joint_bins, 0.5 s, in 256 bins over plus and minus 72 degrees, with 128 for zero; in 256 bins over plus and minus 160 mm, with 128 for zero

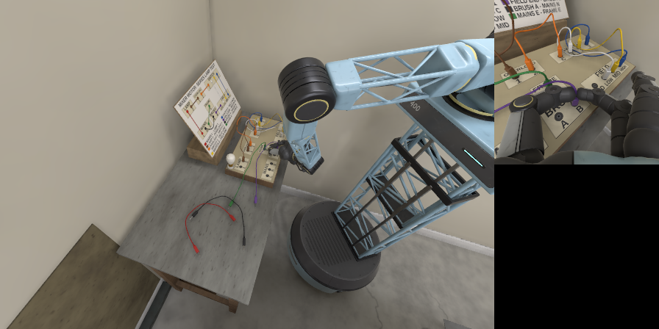R joints 7 92 -14 115 -127 62 -59, 413 -390 882, 16 -87 -47, -98 -21 6, 0, tips 0 -13 157, 30 103 172, 0 9 160, -30 101 173. Torso joints 851. Base. Camera 820 333 1732, -20 -58 -79, -96 26 6

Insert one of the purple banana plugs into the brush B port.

128 128 128 127 128 128 128 0 128 131 126 128 124 130 128 123 124 128 125 129 128 128 128 128
